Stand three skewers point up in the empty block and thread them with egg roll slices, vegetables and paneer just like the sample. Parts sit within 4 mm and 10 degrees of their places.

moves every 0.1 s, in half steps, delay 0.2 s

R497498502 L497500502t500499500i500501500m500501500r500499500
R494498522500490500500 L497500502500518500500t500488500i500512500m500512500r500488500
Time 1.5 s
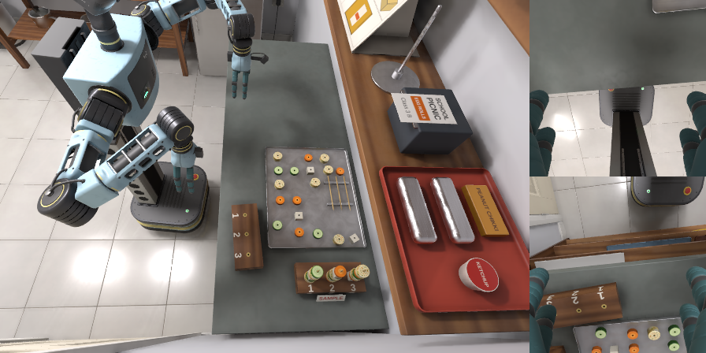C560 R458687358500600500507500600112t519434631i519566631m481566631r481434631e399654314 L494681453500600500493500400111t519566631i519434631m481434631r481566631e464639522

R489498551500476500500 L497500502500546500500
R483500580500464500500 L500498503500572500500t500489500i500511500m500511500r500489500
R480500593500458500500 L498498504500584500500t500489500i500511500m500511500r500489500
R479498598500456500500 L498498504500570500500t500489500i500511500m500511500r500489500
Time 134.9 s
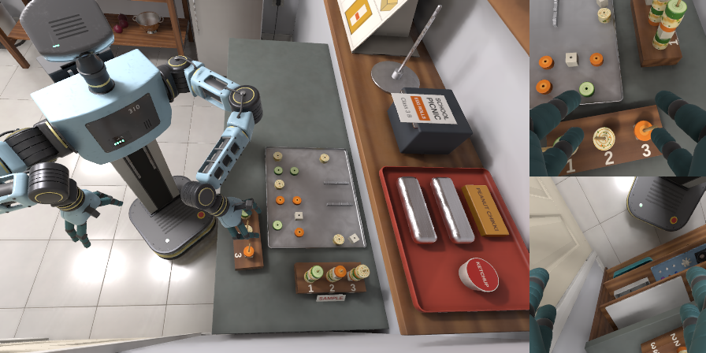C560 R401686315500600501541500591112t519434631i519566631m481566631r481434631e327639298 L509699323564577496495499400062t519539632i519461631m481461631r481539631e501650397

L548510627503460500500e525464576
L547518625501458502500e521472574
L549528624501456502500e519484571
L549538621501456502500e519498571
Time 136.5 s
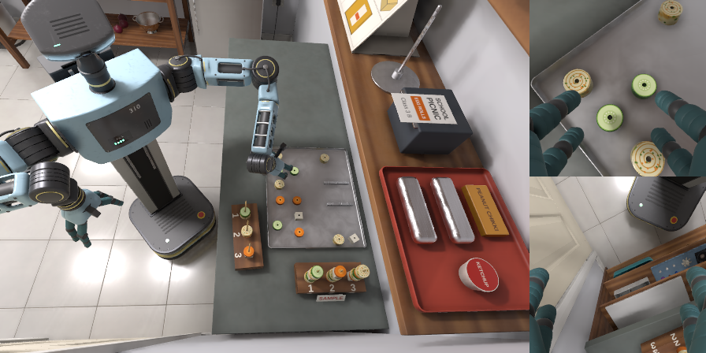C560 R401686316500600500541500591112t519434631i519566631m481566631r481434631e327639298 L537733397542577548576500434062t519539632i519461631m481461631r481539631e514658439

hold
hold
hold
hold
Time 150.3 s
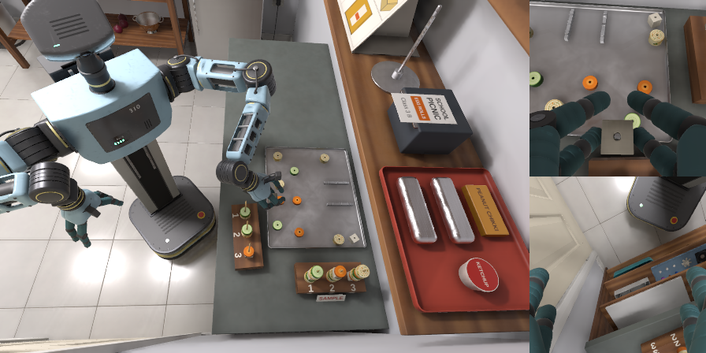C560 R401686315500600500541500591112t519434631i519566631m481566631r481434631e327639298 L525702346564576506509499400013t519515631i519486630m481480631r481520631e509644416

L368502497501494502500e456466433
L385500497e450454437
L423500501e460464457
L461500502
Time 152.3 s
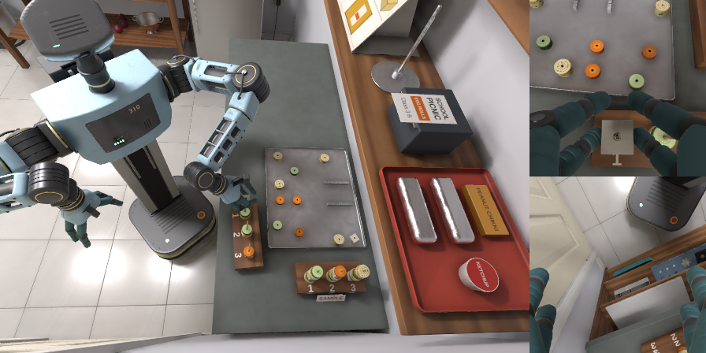C560 R401686315500600500541500591112t519434631i519566631m481566631r481434631e327639298 L505707345564577508512500401013t519515631i519486630m481480631r481520631e503639406

L498606504
L498580501
L497550502
L500522503
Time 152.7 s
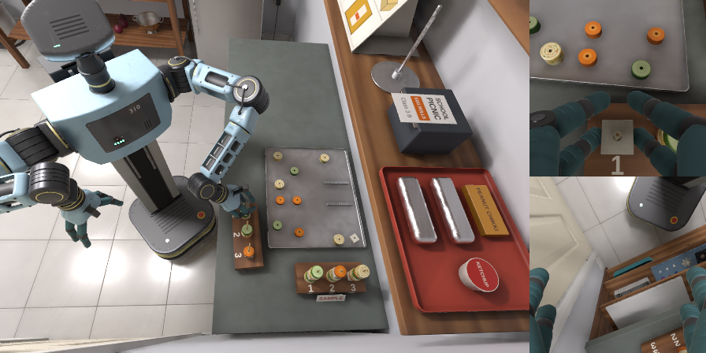C560 R401686315500600500541500591112t519434631i519566631m481566631r481434631e327639298 L505724345564576508512501401013t519515631i519486630m481480631r481520631e503647402

hold
L500502503
hold
hold
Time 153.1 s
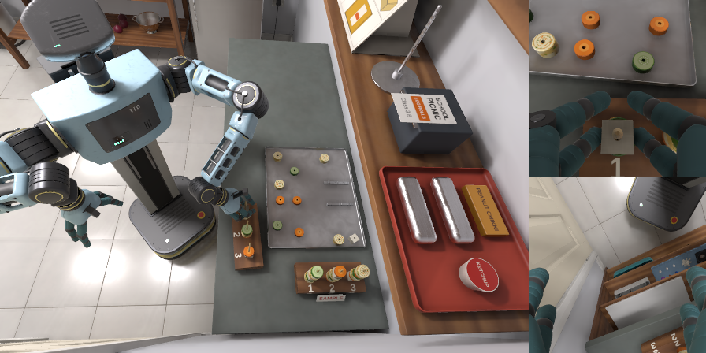C560 R401686315500600500541500591112t519434631i519566631m481566631r481434631e327639298 L505728345564576508512500401013t519515631i519486630m481480631r481520631e503650400

hold
Lt500502500i500498501m500503499r500496499
Lt500511501i500488502m500494500r500506500
Lt500521501i500478502m500484500r500516500
Lt500522501i500476501m500481500r500519500
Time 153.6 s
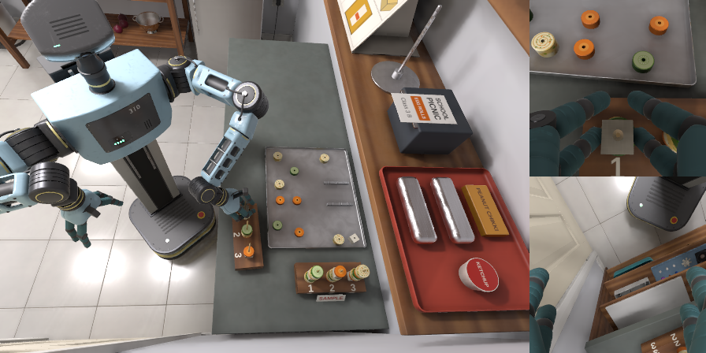C560 R401686315500600500541500591112t519434631i519566631m481566631r481434631e327639298 L505728345564577508512500401015t519516631i519485630m481480631r481520631e503650400

Lt500515500
Li500491499r500509499
hold
hold
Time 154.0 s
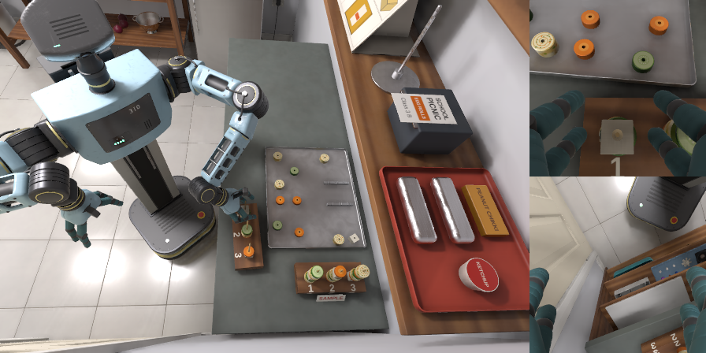C560 R401686315500600500541500591112t519434631i519566631m481566631r481434631e327639298 L505728345564577508512500401060t519539632i519462632m481462631r481537632e503650400

L500494503r500501500
L500488503
L502464503
L507430502e502458519
L515400506
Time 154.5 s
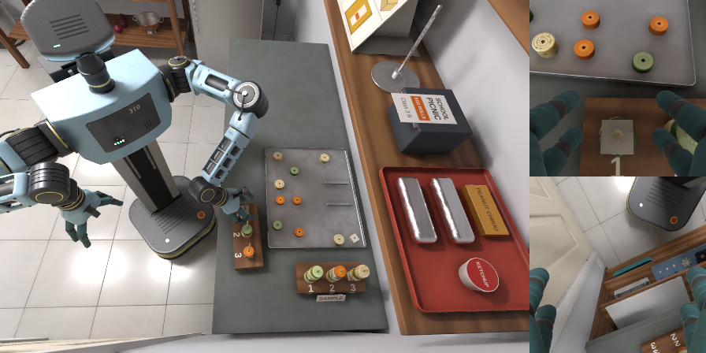C560 R401686315500600500541500591112t519434631i519566631m481566631r481434631e327639298 L505728345564577508512500401063t519540632i519460631m481460631r481540631e503650400

L526382511
L534394532500496500500
L544424562500492500500
L549468591500484500500
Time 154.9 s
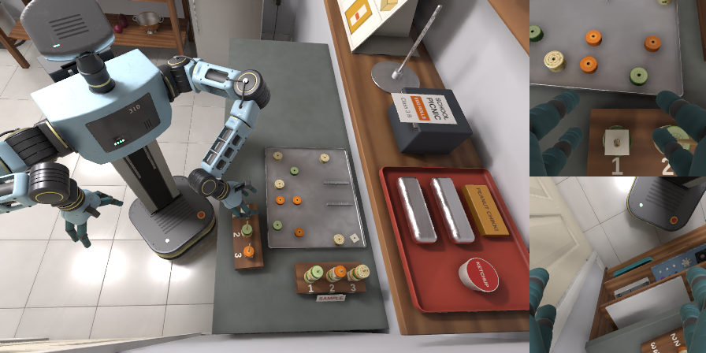C560 R401686315500600500541500591112t519434631i519566631m481566631r481434631e327639298 L507714346564577507511500401063t519540632i519460631m481460631r481540631e504642405

L549510608500476500500
L547538615502468499500
L544556615502464499500
L543562613502460499500e518526564
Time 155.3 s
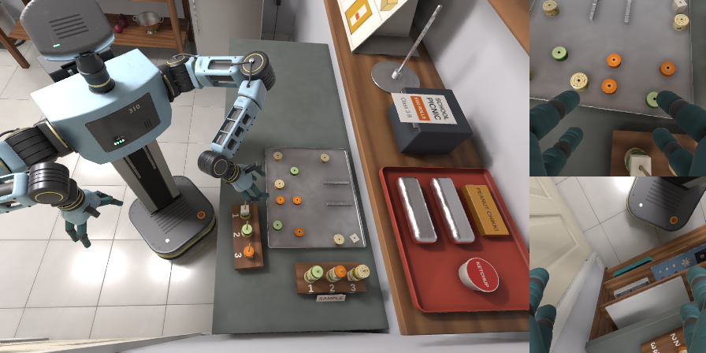C560 R401686315500600501541500591112t519434631i519566631m481566631r481434631e327639298 L515705358563577511518499402063t519540632i519460631m481460631r481540631e508638419

L542564611500458500500
L542564611500456500500
L540566613502456499500
L542566611502456499500
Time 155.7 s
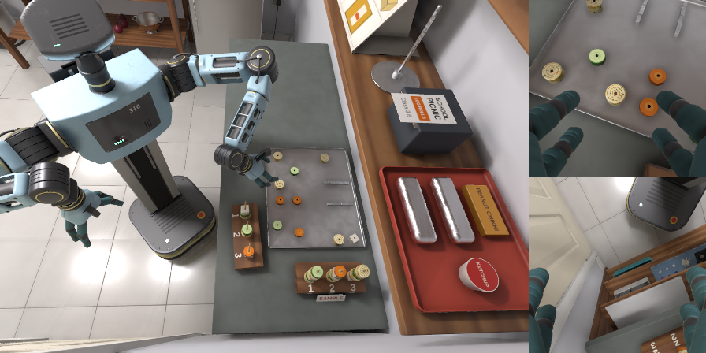C560 R401686315500600500541500591112t519434631i519566631m481566631r481434631e327639298 L522715377559577525539499408063t519540632i519460631m481460631r481540631e511643431

L540566610502458499500e504552572
L540564610500460500500e498560574
L539566611500462500500e494562578
L540562605500466500500e489554571
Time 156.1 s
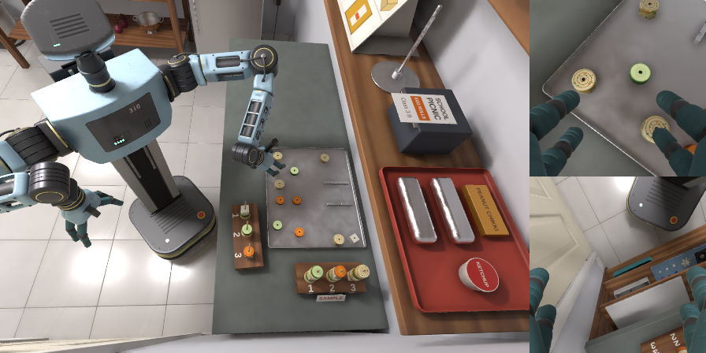C560 R401686316500600500541500591112t519434631i519566631m481566631r481434631e327639298 L529726396551577539561500421063t519540632i519460631m481460631r481540631e513650442

L535556596500470500500e489542561
L526542573502480499500
L513522543502488499500
hold
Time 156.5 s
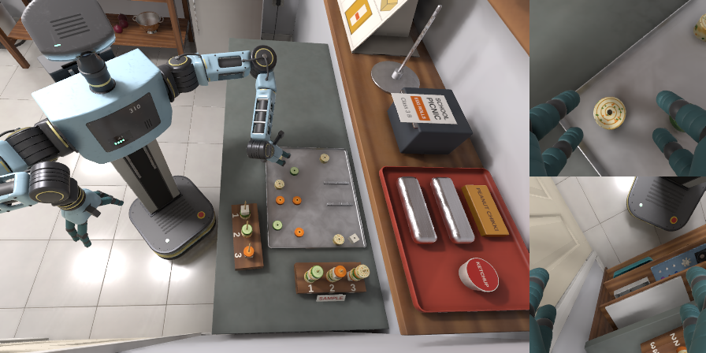C560 R401686316500600500541500591112t519434631i519566631m481566631r481434631e327639298 L536737414541577549577500436063t519540632i519460631m481460631r481540631e511659455

L500500503
hold
hold
L499524498t500495500i500506500m500506500r500494500
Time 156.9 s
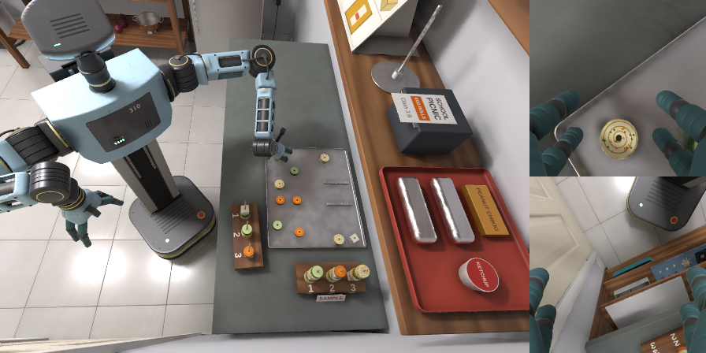C560 R401686316500600500541500591112t519434631i519566631m481566631r481434631e327639298 L538740420539576552580500440063t519540632i519460631m481460631r481540631e510661458

L499544498t500489500i500512500m500512500r500488500e504522482
L499544498t500489500i500512500r500488500
Lt500488500i500512500m500512500r500488500
Lt500497500i500502500m500502500r500498500
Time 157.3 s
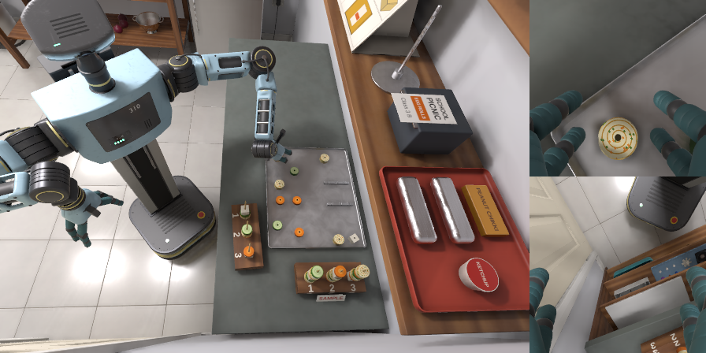C560 R401686316500600500541500591112t519434631i519566631m481566631r481434631e327639298 L538743419539576552580500440055t519536632i519465631m481464631r481536631e511662456

Lt500495499i500506499m500507499r500494499
Lt500496499i500506499m500507499r500494499
Lt500495499
hold
